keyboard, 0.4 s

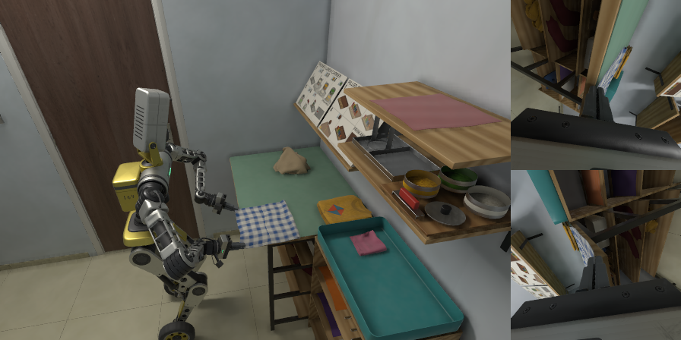R -112 1038 987, 87 34 35, -35 94 -6, 2. L -158 1038 1261, 93 34 -16, 35 -94 6, 2. Base. Camera 1826, -3 53 85, 100 5 0

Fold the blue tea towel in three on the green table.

R> a13 r16 s3 k1 j7 x2 L> a13 r16 s3 k1 j7 z2
